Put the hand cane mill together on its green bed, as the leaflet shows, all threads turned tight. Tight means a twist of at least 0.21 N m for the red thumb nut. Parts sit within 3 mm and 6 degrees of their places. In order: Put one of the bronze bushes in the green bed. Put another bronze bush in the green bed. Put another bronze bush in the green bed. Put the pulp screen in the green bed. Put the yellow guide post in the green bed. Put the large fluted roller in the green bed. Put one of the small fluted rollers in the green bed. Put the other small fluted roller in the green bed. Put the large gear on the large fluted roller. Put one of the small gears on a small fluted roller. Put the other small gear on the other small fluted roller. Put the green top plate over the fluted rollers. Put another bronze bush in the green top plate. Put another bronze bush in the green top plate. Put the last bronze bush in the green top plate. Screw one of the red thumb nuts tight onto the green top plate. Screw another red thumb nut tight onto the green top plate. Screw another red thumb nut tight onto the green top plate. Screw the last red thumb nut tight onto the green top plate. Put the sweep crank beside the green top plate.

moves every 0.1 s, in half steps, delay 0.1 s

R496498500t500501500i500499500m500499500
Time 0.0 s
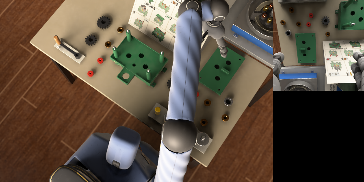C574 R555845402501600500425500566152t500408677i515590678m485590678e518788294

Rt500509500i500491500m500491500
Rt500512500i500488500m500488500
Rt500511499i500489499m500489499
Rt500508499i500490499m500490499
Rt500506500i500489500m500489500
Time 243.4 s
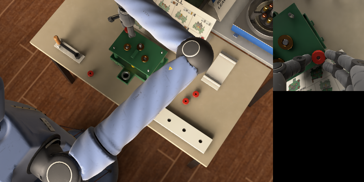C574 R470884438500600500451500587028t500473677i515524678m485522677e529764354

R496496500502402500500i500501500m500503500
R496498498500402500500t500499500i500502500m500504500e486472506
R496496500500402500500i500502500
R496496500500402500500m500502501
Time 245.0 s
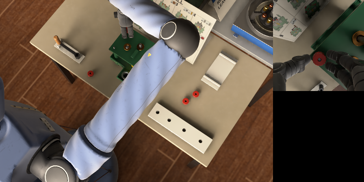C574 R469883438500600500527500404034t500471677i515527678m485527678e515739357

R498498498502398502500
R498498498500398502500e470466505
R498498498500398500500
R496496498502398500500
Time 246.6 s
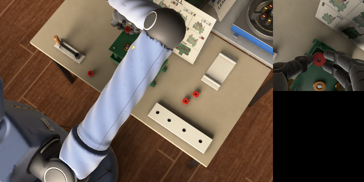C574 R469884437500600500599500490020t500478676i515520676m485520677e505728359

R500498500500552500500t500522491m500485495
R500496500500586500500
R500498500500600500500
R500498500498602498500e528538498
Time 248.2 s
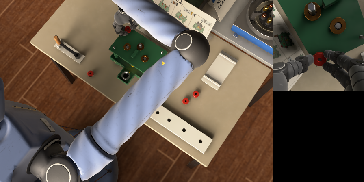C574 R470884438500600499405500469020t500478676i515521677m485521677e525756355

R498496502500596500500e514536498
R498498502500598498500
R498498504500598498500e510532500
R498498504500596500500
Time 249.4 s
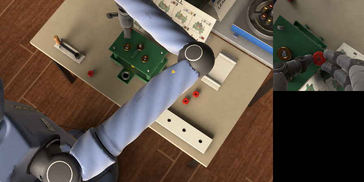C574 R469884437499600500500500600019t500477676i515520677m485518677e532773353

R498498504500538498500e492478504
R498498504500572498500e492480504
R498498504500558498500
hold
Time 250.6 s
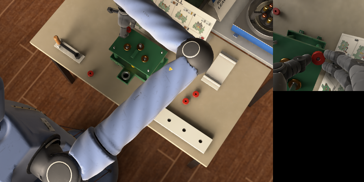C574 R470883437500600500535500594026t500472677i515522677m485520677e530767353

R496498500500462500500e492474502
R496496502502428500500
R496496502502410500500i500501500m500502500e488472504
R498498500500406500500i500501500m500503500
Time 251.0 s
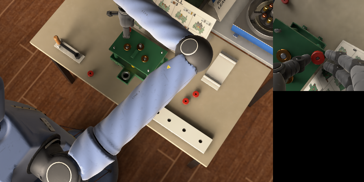C574 R470883438500600500490500600030t500472676i515524677m485523677e528761354

R496496500500404500500i500501500e486470504
R496498500500402500500i500501500
R498496500500414500500i500502500m500501500e486472504
R498496500500450500500
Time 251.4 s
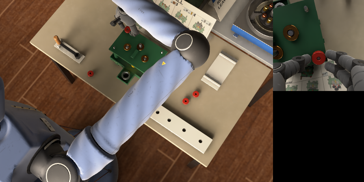C574 R470883438500600500433500575031t500472676i515525677m485526677e526756354

Rm500501501
Ri500501501m500501501
hold
R496498498t500505500i500495500m500495500
R494500496i500496500m500496500
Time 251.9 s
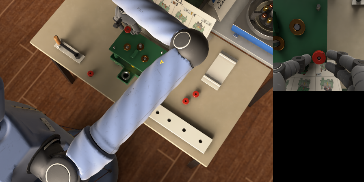C574 R470883438500600500424500565033t500472676i515527678m485527678e524753355

R494502496t500506498i500494498m500494498
Rt500513495i500489496m500489496
Rt500521491i500484494m500484494
Ri500484495
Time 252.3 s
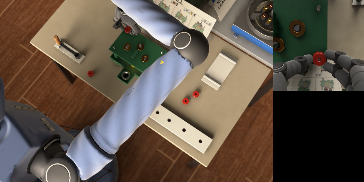C574 R470884437500600500424500565022t500477675i515522677m485520677e525754355

R496496500500512500500t500520492
R496496498500546500500
R496498498500566500500e514526496
R496498500500546500500
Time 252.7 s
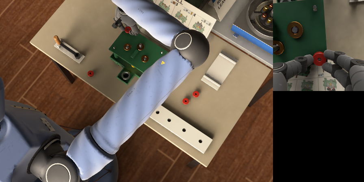C574 R469884437500600500439500579020t500478675i515520677m485520677e526757354

Rm500485495
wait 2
Rt500513495i500492497m500489496
Rt500503499i500498499m500497499
Rt500499500i500501500m500501500
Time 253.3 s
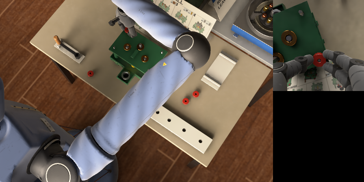C574 R469884437499600500449500586021t500477675i515519677m485521677e526757354

Rt500498500i500502500m500502500
Rt500497500i500503500m500504500
Rt500495500i500507500m500506500
Rt500494501i500509501m500506501
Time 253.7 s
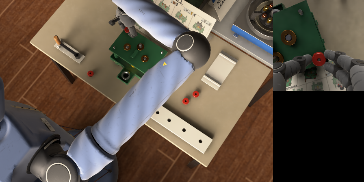C574 R469884437500600500450500587029t500473675i515523677m485525677e526757354

Rt500496501
Rm500503501
Ri500501500
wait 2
R498494500
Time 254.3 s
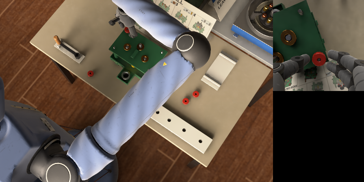C574 R469884437500600500450500587038t500469676i515530678m485530678e526757354

R498484500
R498470500
R498450500500496500500
R490438500500486500500
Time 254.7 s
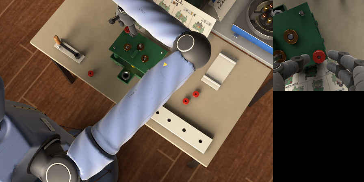C574 R470878437500600500449500586038t500469676i515530678m485530678e527754352

R466446491500464500500e484458498
R440468479500444500500e474460508
R425490469500432500500
R421508461500428500500
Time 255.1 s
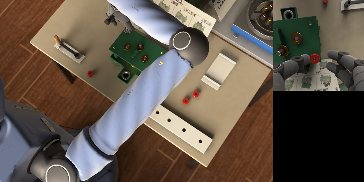C574 R459871433500600500421500562038t500469676i515530678m485530678e522745353

R423518459500428500500
R427526457500428500500e476496524
R431536457500428500500e476500526
R435546457500428502500e476508528
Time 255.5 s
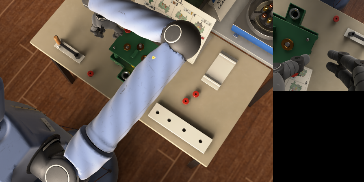C574 R444877424500600500401500511038t500469676i515530678m485530678e516744358

R441554457500428502500
R449558457500428500500
R453562459500428500500
R457566459500428502500e479530532
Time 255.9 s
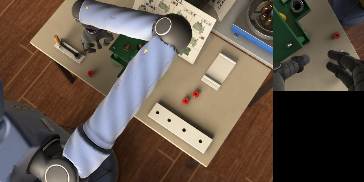C574 R432890415500600500409500458038t500469676i515530678m485530678e510748366

R459568457500428502500e477530532
R459566459502428502500e471534534
R457568459502428500500e471536536
R459568461502430500500e471540536
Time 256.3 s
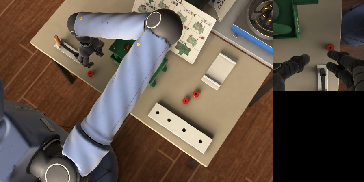C574 R425903408500600500439500421039t500469676i515530678m485530678e505752371

R461570463500440500500e473548536
R467570465500456500500e473552534
R476558478500476500500e486546524
R486540488e494536514
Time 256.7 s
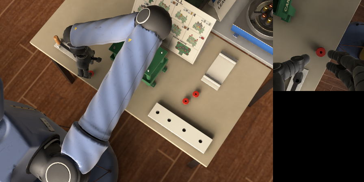C574 R418919400500600500475500403039t500469676i515530678m485530678e498762380

R496518496e502518504
hold
hold
hold
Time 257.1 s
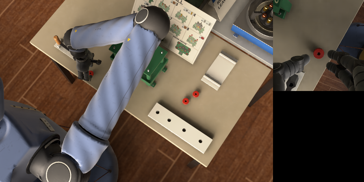C574 R417923399500600500476500403039t500469676i515530678m485530678e497766382

R496516500
R496534500
R498542500
R498538500
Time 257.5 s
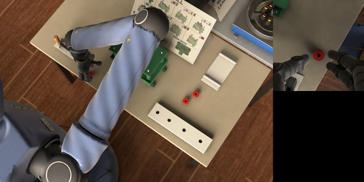C574 R417929400500600499476499403039t500469676i515530678m485530678e496772383

R498528498
R496518500502500500500e498516504
R496508500
hold
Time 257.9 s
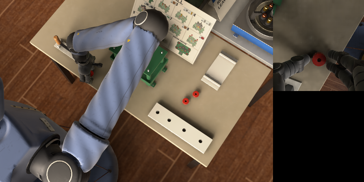C574 R417934400500600500476500403038t500469676i515530678m485530678e496775384

Rt500499500
Rm500501500
Rt500503500i500497500m500496500
Rt500511500i500489500m500488500
R498498500
Rt500501500i500499500m500499500
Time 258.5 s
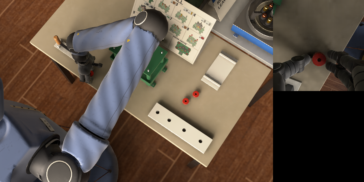C574 R417934400500600500476500403026t500475676i515524678m485523678e496775384

Rt500506497i500496498m500496498
Rt500513495i500490496m500491496
Rt500518493i500486495m500487495
hold
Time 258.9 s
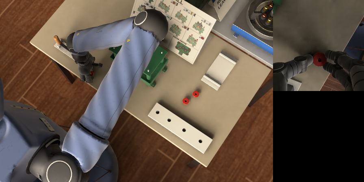C574 R417934400500600500476500403022t500477675i515523677m485521677e496775384

Rt500516494i500485496m500487496
Ri500485495
hold
Rt500511497i500490497m500492498
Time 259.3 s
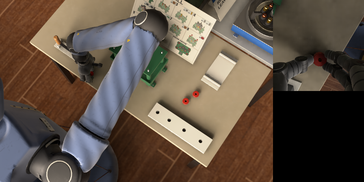C574 R417934400500600500476500403020t500478675i515522677m485520677e496775384

Rt500510497
hold
R498496500t500511496
R498486500
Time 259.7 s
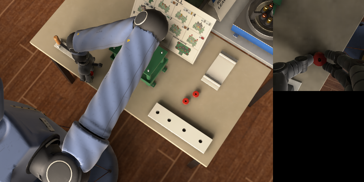C574 R417934400500600500476500403021t500478676i515522678m485520678e496775384

R498472498
R502454496500496500500
R506436492500488500500e512444480
R516418482500468500500e515420470
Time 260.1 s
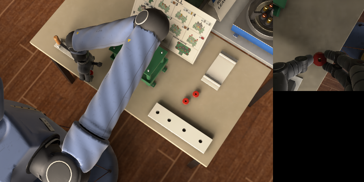C574 R418926399500600500478500402021t500478676i515522678m485520678e497767381

R522410474500448500500t500512496e521408460
R530408473500436500500t500513495i500489496m500491496e525406450
R538412473498430500500t500515494i500487496m500489496e529406442
R550418475498428500500t500517493i500486495m500488495e535414435
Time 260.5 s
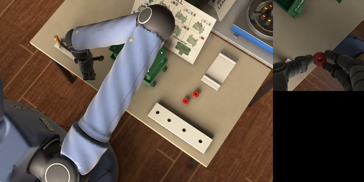C574 R423907394500600501518501402020t500478676i515522677m485520677e502746371

R560426477498428500500m500488496e543422427
R570438479500428500500e547434421
R580448483500426500500e551442417
R586456487500426500500
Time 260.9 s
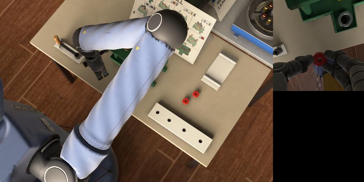C574 R438893389500600501566501425020t500478675i515522677m485520677e511730354

R588462489498428500500
R590466490498428498500e545466421
R592466490500428498500e539466421
R590466490500426498500e537468421
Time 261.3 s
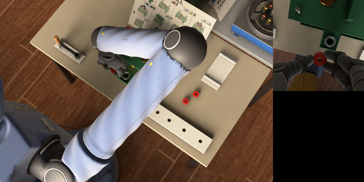C574 R455886387499600500593500464020t500478675i515522677m485520677e519724341

R590468488500426500500e533472421
R590468490500428500500e529474422
R590468492500430498500e531482425
R590472490500440498500e555518419
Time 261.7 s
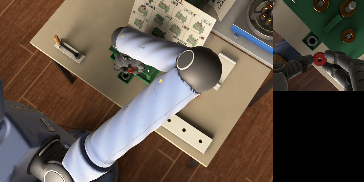C574 R478878384499600500597501525020t500478675i515522677m485520677e528716319

R586480489500456498500e577556415
R564498491500476498500e571570439
R536514495500490498500e548566473
R510512500e526540492
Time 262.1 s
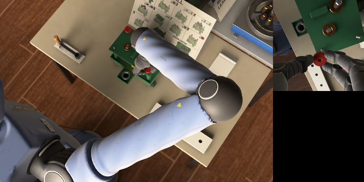C574 R495876382499600500586501551020t500478675i515522677m485520677e542728305

Rt500514495i500487496m500490497e508516500
Rt500510497i500490497m500493498
hold
R498498500
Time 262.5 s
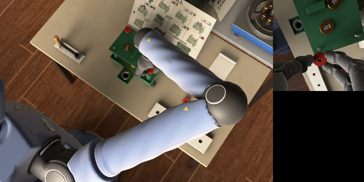C574 R495877382500600500586500551021t500478676i515522678m485520677e543730305

R490504510t500511496e512528510
R482510520e518546520
R484514516e514540518
R492512506
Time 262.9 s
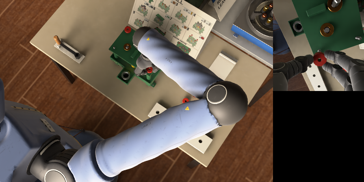C574 R494878384500600500586500551021t500478676i515522678m485520677e545734308

R496508500
R496504498
R496504500
R498506500
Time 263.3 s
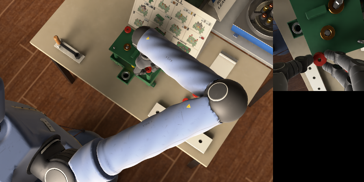C574 R493881385500600500586500551021t500478676i515522678m485520677e545737309

hold
hold
hold
R496502500
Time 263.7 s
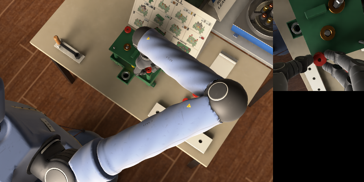C574 R493882385500600500586500551021t500478676i515522678m485520677e545738310

R496506500
R498506500
R498506498500508500500
R496502498500540500500t500512495i500489496m500492497
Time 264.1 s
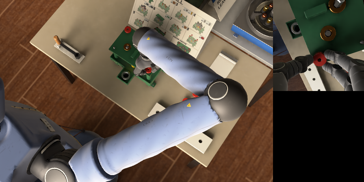C574 R493883385500600500586500551021t500477676i515522677m485520677e546739310

R496502500498576500500t500514495i500488496m500491497e508518500
R496502500498596500500t500516494i500486495m500489496
R496502500498600500500t500517493
R496502500500598500500e510522496
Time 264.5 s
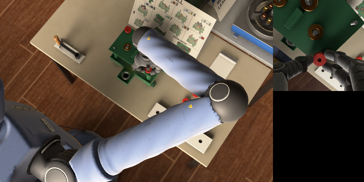C574 R493884385500600500599500488020t500478676i515522677m485519677e548743310

R496502502500598500500
R496502502498598500500
R496500502498598500500e508522498
R498502502500600500500
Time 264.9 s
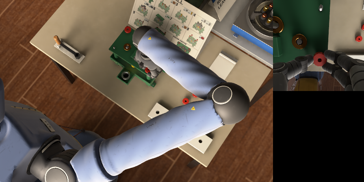C574 R493884386500600500566500425020t500478676i515522677m485519677e549746309

R498500502500600498500e510522496
R498500502498598500500
R498502502498598500500e510520496
R500500502500598500500
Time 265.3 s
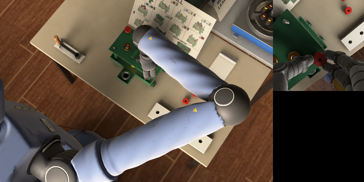C574 R493884386499600500498499400020t500478675i515522677m485519677e551750309

R500500502500598498500e510520492
R500500500500598500500
R500500500500598500500e508520492
R500500500500598500500
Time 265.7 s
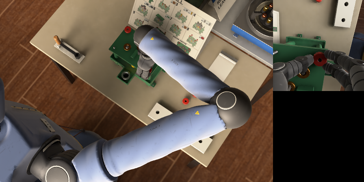C574 R494884387499600500439500421020t500478675i515522677m485520677e552752308

R500500500500598498500e508518494
R500500500500598500500
R500500500500598500500e508520492
R500500500498598500500
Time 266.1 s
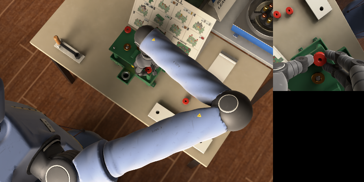C574 R494884386499600500402499482020t500478675i515522677m485520677e553756306

R500500500498598498500e506516498
R500500498500598498500
R500500498500600498500e508518492
R500500498500600500500
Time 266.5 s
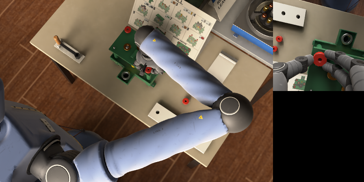C574 R494884386500600500420500560020t500479675i515522677m485519677e555759305

R498500498500598500500e506516492
R498500498500596500500
R498500498498596498500e504514498
R498500498498596498500
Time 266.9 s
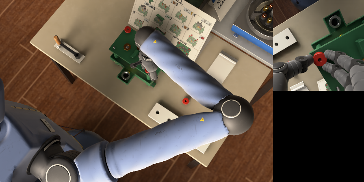C574 R494884385500600501471499596020t500478675i515522677m485519677e556762304

R498500500498594500500e504516498
R498500498500594500500
R498500498500570498500
R500498500500532498500
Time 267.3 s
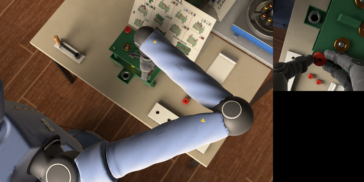C574 R494884385500600500542500591020t500478675i515522677m485519677e557765304

R500498500500508500500
hold
Rt500515494m500491497
R500498500t500507498i500493498m500495499e498492500
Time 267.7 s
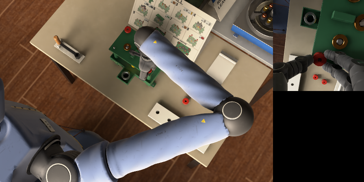C574 R494884385500600500545500589020t500478675i515522677m485519677e557765304

R500496502t500499500i500500501m500501500e492480506
R500494504t500499500i500502500m500502500e494482504
R498496502t500498500i500503500m500503500
R498496500500478500500i500504500m500503500e494482502
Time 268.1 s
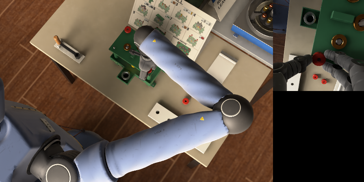C574 R494884385500600500545500589025t500474676i515523677m485521677e556762305

R498496500500446500500t500500499i500502500
R498496502500426500500t500500499e494482502
R498498500500416500500
R498496500502410500500e496488498
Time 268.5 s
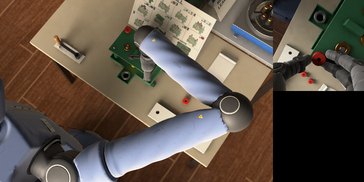C574 R494884386500600500505500600028t500473676i515525677m485523677e554758306

R498496500502408500500
R496498502500408500500t500499500i500501500m500503500
R496498500500408500500
R498498502502408500500
